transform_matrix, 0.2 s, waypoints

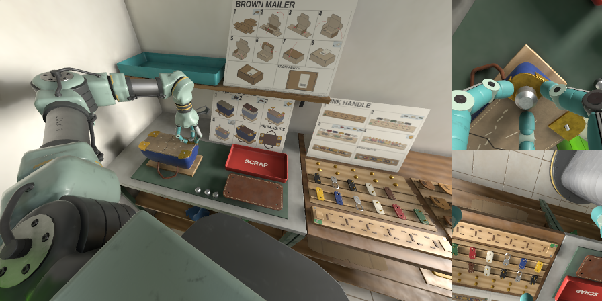R 330 -348 1117, 0 0 -100, 0 100 0, 142, tips 0 -82 147, 71 41 147, -71 41 147. L 453 431 958, 0 0 -100, -3 -100 0, 34, tips 0 25 147, 22 -12 147, -22 -13 146. Base. Camera 94 41 1412, 59 35 -72, 50 -86 0
right matrix: -1.000 0.000 0.002 0.330 0.000 1.000 -0.001 -0.348 -0.002 -0.001 -1.000 1.117; gripper: 0.142; thumb: 0.000 -0.082 0.147; index: 0.071 0.041 0.147; middle: -0.071 0.041 0.147
left matrix: 1.000 -0.031 -0.001 0.453 -0.031 -1.000 0.002 0.431 -0.001 -0.001 -1.000 0.958; gripper: 0.034; thumb: 0.000 0.025 0.147; index: 0.022 -0.012 0.147; middle: -0.022 -0.013 0.146
base: 0.000 0.000 0.000

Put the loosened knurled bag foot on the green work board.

right matrix: -1.000 0.000 -0.001 0.330 0.000 1.000 -0.001 -0.348 0.001 -0.001 -1.000 1.117
left matrix: 0.728 -0.685 0.000 0.453 -0.685 -0.728 0.001 0.432 -0.001 0.000 -1.000 0.958; gripper: 0.027; thumb: 0.000 0.021 0.147; index: 0.018 -0.010 0.147; middle: -0.019 -0.011 0.146
